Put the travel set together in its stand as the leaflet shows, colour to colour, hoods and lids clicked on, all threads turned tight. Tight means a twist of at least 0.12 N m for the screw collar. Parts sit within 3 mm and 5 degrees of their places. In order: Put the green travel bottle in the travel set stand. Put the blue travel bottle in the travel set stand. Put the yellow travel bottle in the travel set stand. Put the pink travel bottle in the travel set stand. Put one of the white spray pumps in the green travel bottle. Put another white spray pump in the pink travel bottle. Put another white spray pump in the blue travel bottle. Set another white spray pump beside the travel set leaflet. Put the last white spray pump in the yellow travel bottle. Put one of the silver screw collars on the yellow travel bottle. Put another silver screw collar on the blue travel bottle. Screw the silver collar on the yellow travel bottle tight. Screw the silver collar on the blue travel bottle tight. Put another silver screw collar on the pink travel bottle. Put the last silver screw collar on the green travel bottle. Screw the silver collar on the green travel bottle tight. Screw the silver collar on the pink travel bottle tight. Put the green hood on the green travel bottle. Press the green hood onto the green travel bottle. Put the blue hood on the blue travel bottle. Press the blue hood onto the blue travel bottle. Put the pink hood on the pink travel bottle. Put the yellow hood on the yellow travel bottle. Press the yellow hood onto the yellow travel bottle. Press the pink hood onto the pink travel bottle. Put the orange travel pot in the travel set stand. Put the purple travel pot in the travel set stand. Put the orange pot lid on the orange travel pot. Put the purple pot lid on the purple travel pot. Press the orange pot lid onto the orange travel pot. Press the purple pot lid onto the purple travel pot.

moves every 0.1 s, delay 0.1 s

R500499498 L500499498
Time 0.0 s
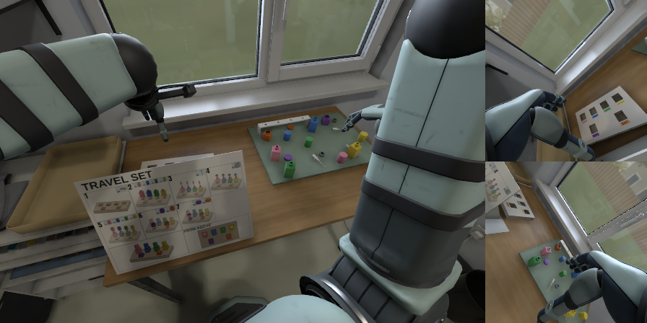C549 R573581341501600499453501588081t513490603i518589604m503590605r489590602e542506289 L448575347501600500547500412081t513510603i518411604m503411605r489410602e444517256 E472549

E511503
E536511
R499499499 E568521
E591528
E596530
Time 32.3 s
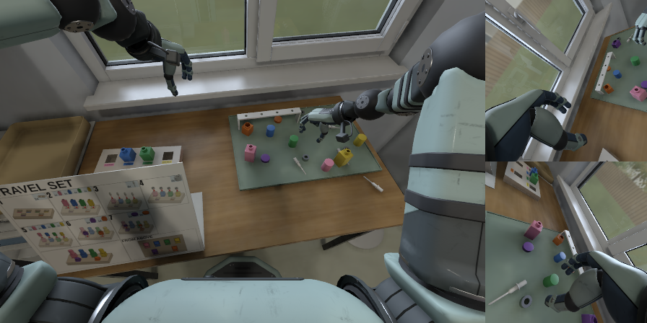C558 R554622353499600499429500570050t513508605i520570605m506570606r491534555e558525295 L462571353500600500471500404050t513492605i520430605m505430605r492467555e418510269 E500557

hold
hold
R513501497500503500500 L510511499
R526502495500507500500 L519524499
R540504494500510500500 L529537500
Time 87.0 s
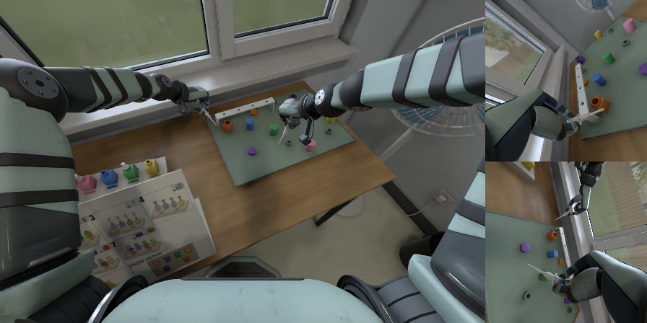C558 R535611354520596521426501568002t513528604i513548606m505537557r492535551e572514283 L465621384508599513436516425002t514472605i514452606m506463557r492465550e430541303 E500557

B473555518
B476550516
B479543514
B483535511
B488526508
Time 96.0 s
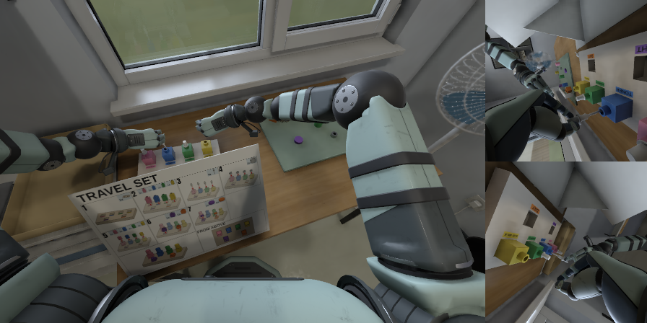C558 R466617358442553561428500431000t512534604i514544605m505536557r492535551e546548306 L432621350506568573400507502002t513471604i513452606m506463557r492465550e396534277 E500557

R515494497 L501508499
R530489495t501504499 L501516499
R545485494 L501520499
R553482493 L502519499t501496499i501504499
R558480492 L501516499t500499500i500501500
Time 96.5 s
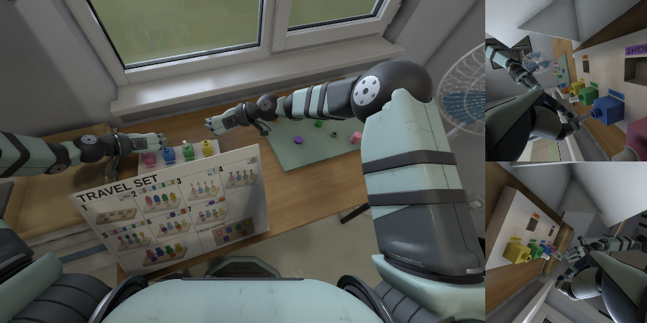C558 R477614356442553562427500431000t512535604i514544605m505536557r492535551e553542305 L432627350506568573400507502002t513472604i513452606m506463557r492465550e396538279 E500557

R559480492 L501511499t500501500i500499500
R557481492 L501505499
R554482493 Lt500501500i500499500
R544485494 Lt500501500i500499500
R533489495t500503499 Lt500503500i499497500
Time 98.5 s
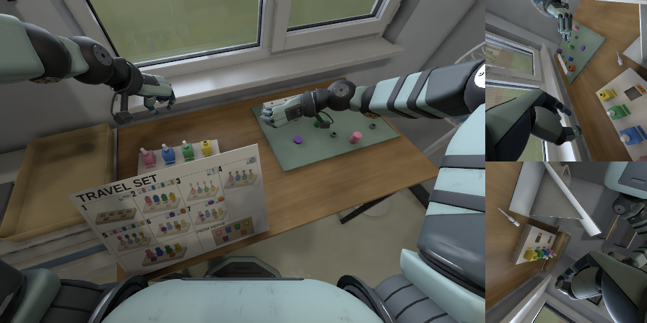C557 R514601353442553562428500431000t512535604i514544605m505536557r492535551e577531294 L450587348476596517424492436012t512478605i512443605m506464562r492466555e430503264 E500557

L547531495485474488500
L537543496486475486500
L528550497488476485500
L522555497489477485500
L521556497489477485500
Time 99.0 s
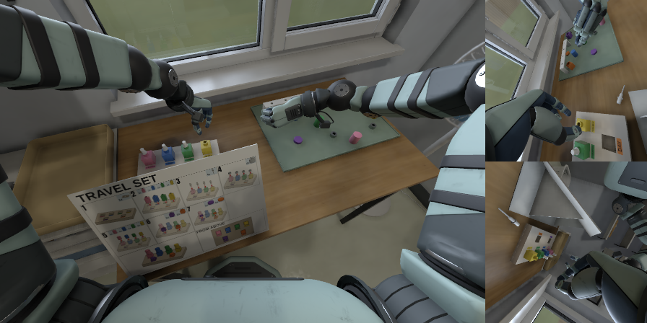C558 R514601353442553562428500431000t512535604i514544605m505536557r492535551e576531294 L473605345498598483455484412012t512478605i512443605m506464562r492466555e439510279 E500557

L522556497489477485500
L521555496490478486500
L519551495491480487500
L517545495492484489500
L514535494496490494500
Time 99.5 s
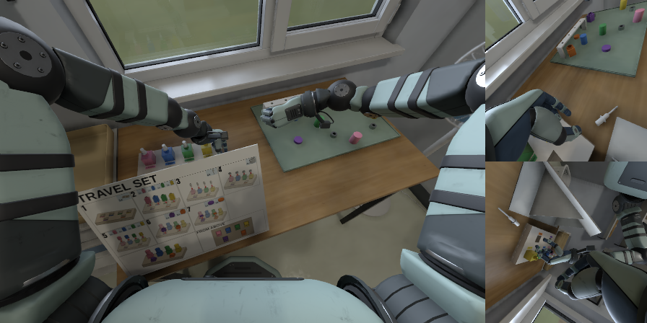C558 R514601353442553562428500431000t512535604i514544605m505536557r492535551e577531294 L485634343532590470487473405012t512478605i512443605m506464562r492466555e438529297 E500557

L510525493499496498500
L506512494
hold
hold
hold
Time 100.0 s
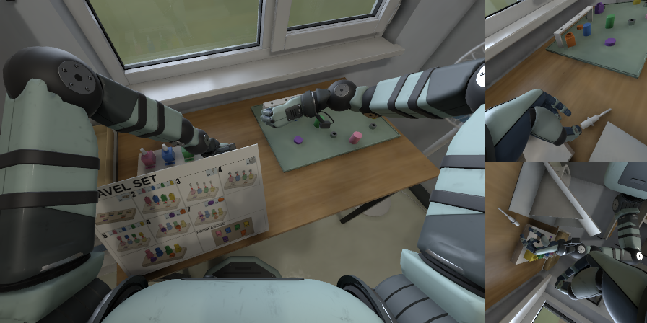C558 R514601353442553562428500431000t512535604i514544605m505536557r492535551e577531294 L490645341540587470494470405012t512478605i512443605m506464562r492466555e440538302 E500557

hold
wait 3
R498499498 L498500499
hold
Ri500498499
R499500499t500502499
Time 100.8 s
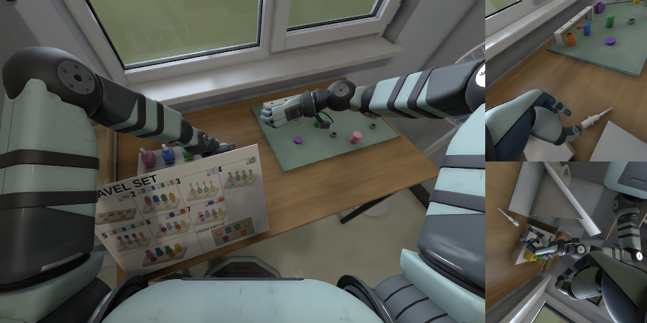C558 R514601352442553561428500431000t512535604i514544605m505536557r492535551e577530294 L490645341540587470494470405012t512478605i512443605m506464562r492466555e440538302 E500557

Ri501498499
Ri501497499
hold
Rt500503499
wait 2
L505509497
L510519494500501500500
L511522492501502500500
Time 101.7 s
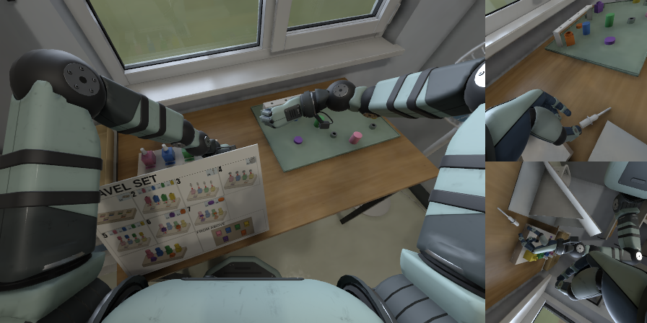C558 R514601353442553562428500431000t512534603i515544605m505536557r492535551e576531294 L492649340539587469493469405012t512478605i512443605m506464562r492466555e442541304 E500557

R500499499 L509518493501503499500t500498500
L505511495500501499500t500495500i500504500
L501505497500498501500t500495500
L500501498500498501500t500495500
Lt500495500i500503501
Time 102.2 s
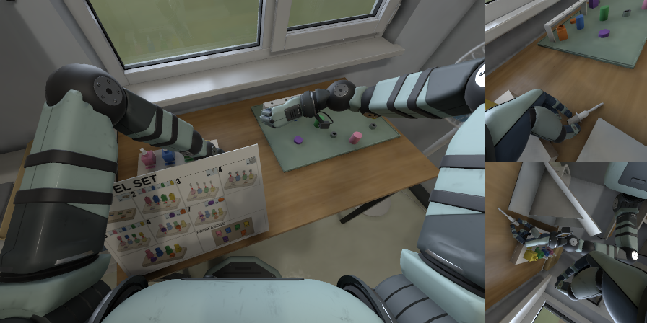C558 R514601352442553562428500431000t512534603i515544605m505536557r492535551e576531294 L495654338539587470493470405006t513473605i513447605m506464562r492466555e444545306 E500557

Ri500497499 Lt500495500i500503501
Lt500495500i500504500
Rt501504499 Lt500498499i500502499
Lt501494497i501506497m500500499r500500499
R499499499 L499498499t502489496i502510496m500500497r500500497
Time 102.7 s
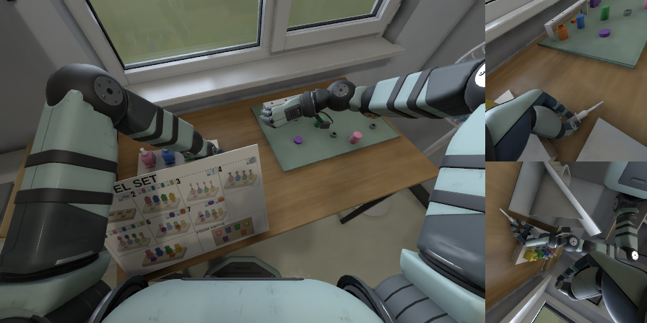C558 R514601353442553562428500431000t512535603i515544605m505536557r492535551e576531294 L495654338539587470493470405002t512471605i513450605m506464562r492466555e444545306 E500557

R495496503 L494488503t501494498i501505498
R491494508 L489477508t500497499i500502499m500500497
R490493509 L486471511503504502500m500500497r500500498
R491494508 L487471513507510505500r500499498
R494495504t500503499 L488472515512518509500
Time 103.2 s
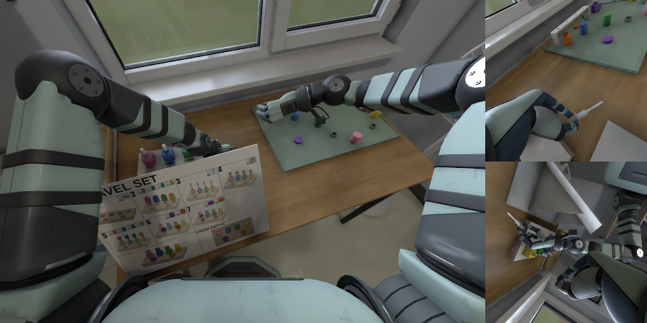C558 R511599356442553561428500431000t512535604i515544605m505536557r492535551e575532295 L490644342534589471488474404002t513470604i513449605m506463558r492466551e442537302 E500557

L489474517516523512500
L490476517519526514500
L490477517519527514500
L489477517519527514500
L488477517519526514500
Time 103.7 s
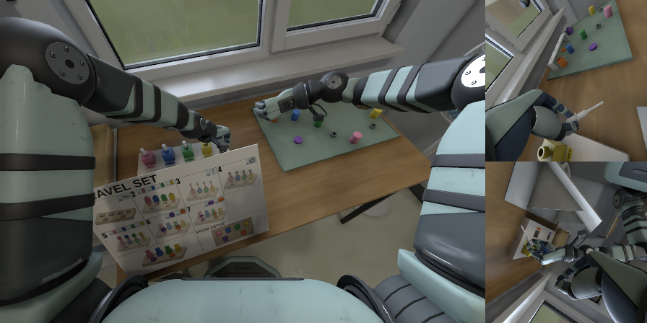C558 R510598357442553561428500431000t512535604i515544605m505536557r492535551e574532296 L484633351506599490453494412002t513470604i513449605m506463557r492465550e445529297 E500557

L488477516519526513500
L488477515519527513500
L488478516519527514500
L488478516519526514500e497496496
L488478515518526514500
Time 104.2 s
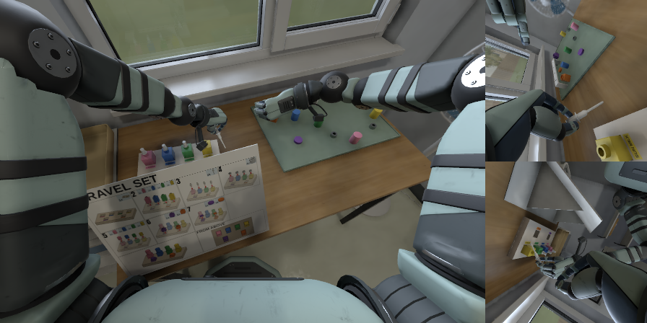C558 R510598357442553561428500431000t512535604i515544605m505536557r492535551e574532296 L477621362485595527417503444002t513470604i513449605m506463557r492465550e447523293 E500557

L487480514518527513500
L486482508519527512500
L485486500520527509500
L484491489521527504500
L483496482521528498500
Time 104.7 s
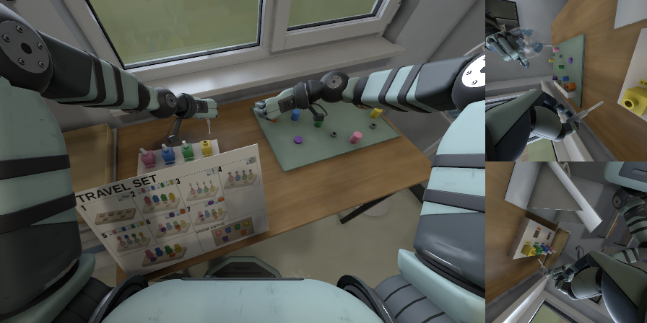C558 R510598357442553561428500431000t512535604i515544605m505536557r492535551e574532296 L470611367490576565401496489002t513470604i513449605m506463557r492465550e442520291 E500557

L483501476520528495500
L485505475519527494500
L490514482513518496500
L496519491t501495499i501504499
L501514496t501496499
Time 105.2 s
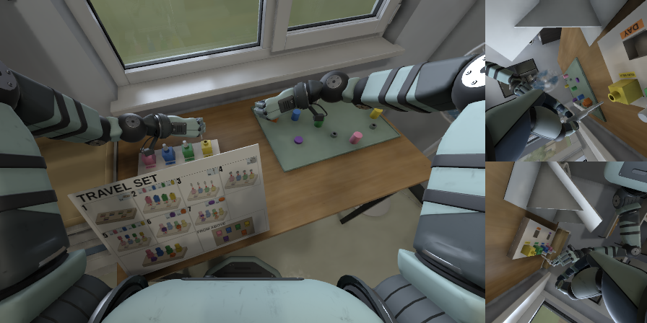C558 R510598357442553562428500431000t512535604i515544605m505536557r492535551e575532296 L465614358524553581404501528002t513470604i513449605m506463557r492465550e423530294 E500557

hold
L501500499
hold
Rt500502499
hold
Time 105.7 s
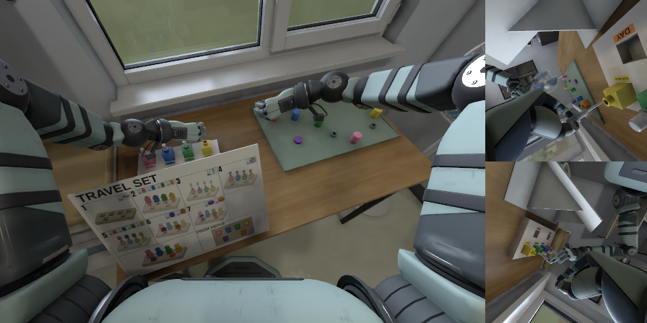C558 R510598357442553562428500431000t512535604i515544605m505536557r492535551e574532296 L464617357524553581404500528001t513470604i514449605m506463557r492465550e422533296 E500557

hold
hold
hold
hold
L501499499
Rt501503499
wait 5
L500502499506501496500
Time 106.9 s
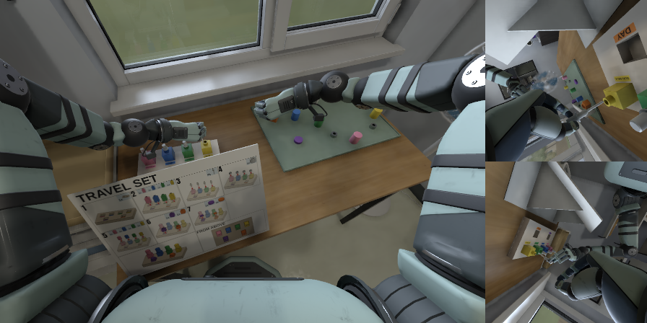C558 R510598357442553561428500431000t512534603i515544605m505536557r492535551e574532296 L465617357524553581404500528001t513470604i514449605m506463557r492465550e422533295 E500557

L500504499511501492500
L498507499510500492500
L498507499506499495500
L500508499
L501507499501500500500
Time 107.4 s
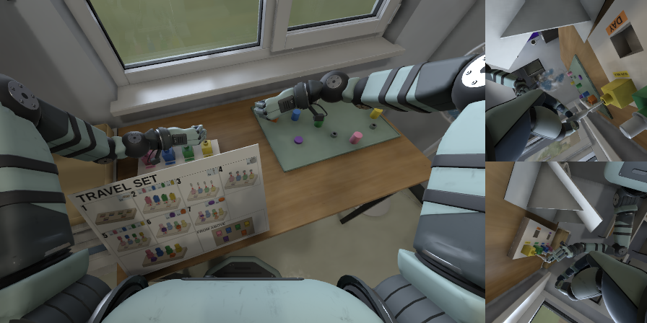C558 R510598357442553561428500431000t512534603i515544605m505536557r492535551e575532295 L465620357529540587404506529001t513470604i514450605m506463557r492465550e417542298 E500557

L501505499
hold
hold
hold
R509500497495509499500t500501500i500499500 L500507499
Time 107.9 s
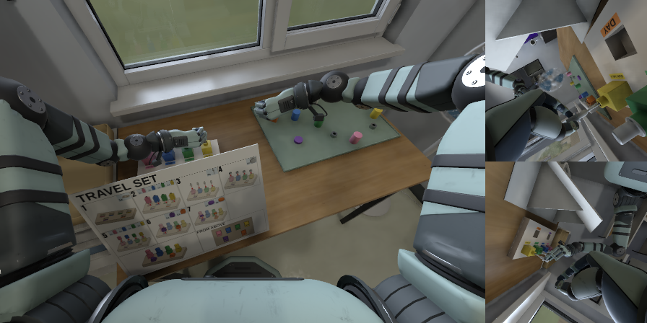C558 R510598357442553561428500431000t512534603i515544605m505536557r492535551e574532296 L465622358529540587404506529001t513470604i514450605m506463557r492465550e417544299 E500557

R516500495489519497500t500492501i499509502m500500502r500499502 L500516499
R521499494486525496500t500481501i498519501m500500504r500499504 L500521498
R521500493486526496500t500479500i498521500m500500505r500499504 L500519498t501497500i500502500
R521500494485526496500t500485500m500500502 L500516499t500499500i500501500
R522500495485526496500t500493500m500500501 L500512500t500501500i500500499
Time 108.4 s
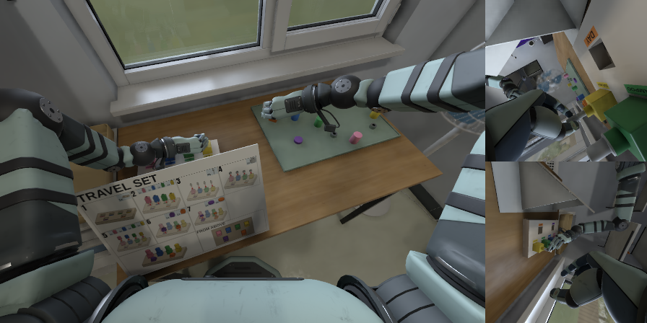C558 R520599355469569565408494462020t512517604i513562606m505536562r492534555e575522288 L464630358529540587404506529002t513470605i513449605m506463557r492465550e416551301 E500557

R522500496485526496500t500498500i500502500 L501506499i500500499
R522500496485526496500 Lt500501500i500499500
R520500496487524496500i500499500 Lt500501500i500498501
R517500497489520496500t500501500 L500499499t500503500i500496501
R510500498493512497500 Lt500505500m500500501r500500501
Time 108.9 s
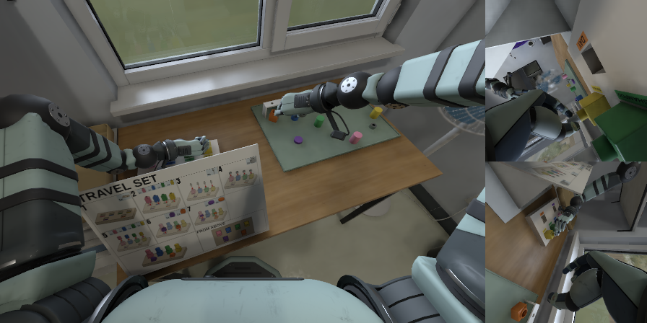C558 R532600353502585552400498508026t512513604i513566606m505536562r492534555e571512279 L465633358529540587404506529004t513472605i514447605m506463557r492465550e416554302 E500557

R504500499497505499500 L500497500t500505500m500500502r500501503
L500486501i499499500m500500504r500501504
L501475502499498500500
L502476508494489499500t500504500i499496500r500500502
L502483515488479498500t500507500i500493500m499500502
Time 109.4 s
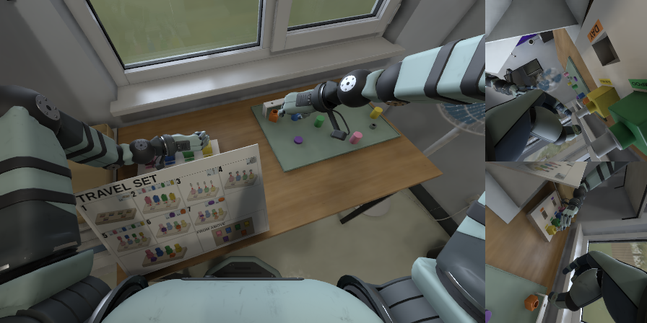C558 R534600353507588548401500515025t512514604i513565606m505536562r492534555e569511277 L465626359526541587404506526011t513477605i513444605m506464561r492466554e417550301 E500557

L502489521484473497500t500508500i500492500r500500501
L503492523483471497500
L503494525482471497500e526475496
L502494525483471497500
L501493526483470497500
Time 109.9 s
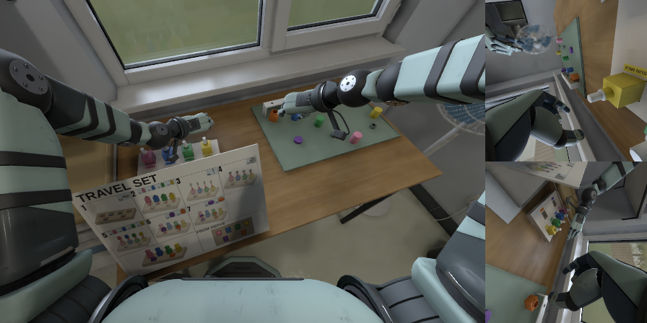C558 R534600353507588548401500515025t512514604i513565606m505536562r492534555e569511278 L465622371489565575404512476023t513485605i513436605m505464562r492466555e426535298 E500557

L500493526483470497500
L500493525484472497500
L499495520486475498500
L499497511491484499500
L499499503
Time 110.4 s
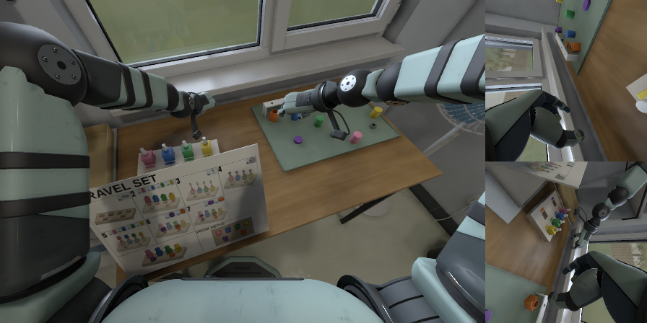C558 R534600353507588548401500515025t512514604i513565606m505536562r492534555e569511277 L464620382464583543427504432023t513486605i513436605m505464562r492466555e441530298 E500557

hold
hold
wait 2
L499500499
hold
hold
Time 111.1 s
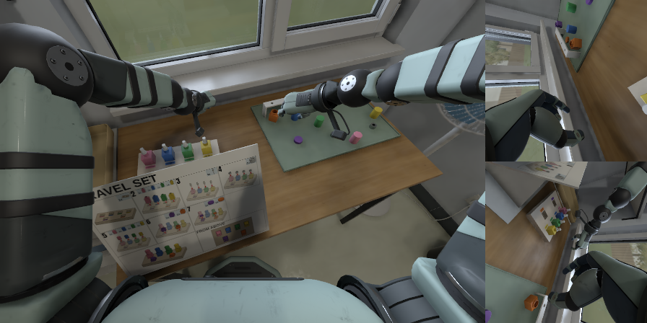C558 R534600353507588548401500515025t512514604i513565606m505536562r492534555e569511277 L464620383463583541428503431023t513486605i513436605m505464562r492466555e443530298 E500557

hold
Lt500501500i500498500
Lt500506501i501492501m500499510
Lt500515501i503484501m499491527
Lt500521499i505480499m499467539
Lt500519498i505484498m500450532
Li505491498m501461516
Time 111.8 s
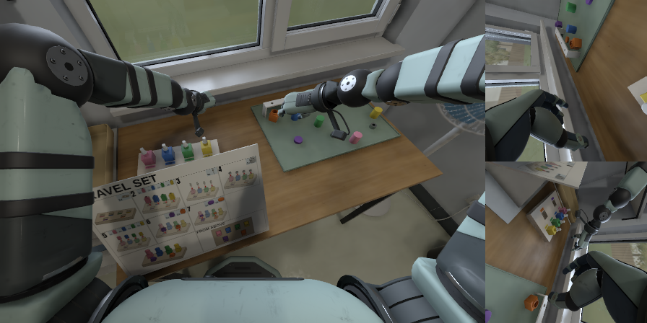C558 R534600353507588548401500515025t512514604i513565606m505536562r492534555e569511277 L464620382463583541428503431049t513499606i515420606m504455590r492466555e443530298 E500557

Li503496499m502476502
Lm501490499
hold
Ri500501500m500500501
Rt500494501i501507501m499501510
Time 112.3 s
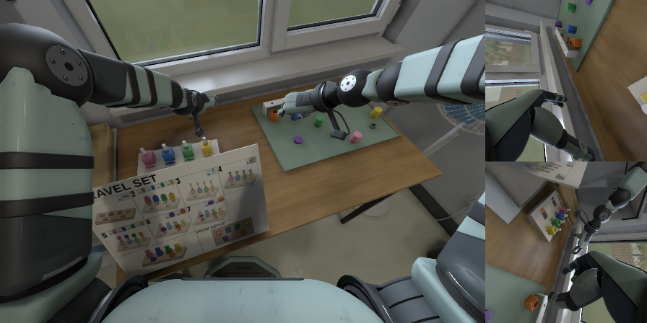C558 R534600353507588548401500515025t512514604i513565606m505536562r492534555e569511277 L464620383463583541428503431081t512511603i520411604m505411605r492466555e443530298 E500557

Rt500486501i504515500m499512529
Rt500479500i506520499m499532540
Rt500481498i505516498m500549532
Ri504510498m501538515
Rm501525502
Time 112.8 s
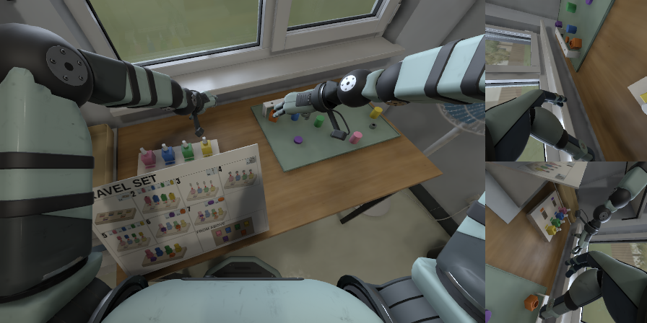C558 R534600353507588548401500515075t512492604i518587605m504573606r492534555e569511277 L464620383463583541428503431081t512511603i520411604m505411605r492466555e443530298 E500557

Rm501511499
hold
B501498500
B503493498
B507485497
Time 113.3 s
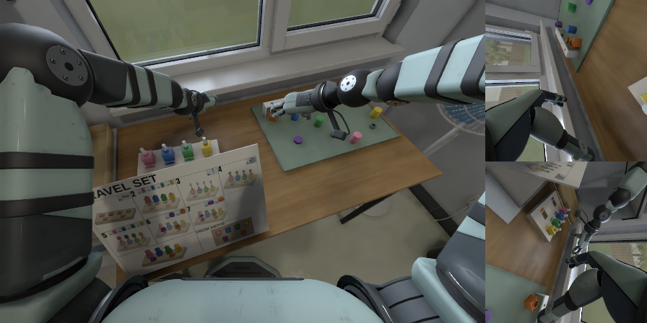C557 R534600353508587548401500515081t512489603i520589604m505590605r492534555e570511278 L464620383464583542428503431081t512511603i520411604m505411605r492466555e444530299 E500557

B511477495
B515469493
B519462491
B522455490
B524450489
